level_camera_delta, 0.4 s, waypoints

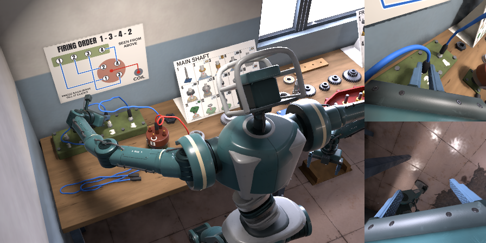R 568 1515 1215, 0 100 0, 92 0 -39, 110. L -389 1327 1382, 39 62 68, 87 0 -49, 16. Base. Camera 2211, -2 70 71, 100 3 0

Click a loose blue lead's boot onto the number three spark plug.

R500500500 L501502504500500500484
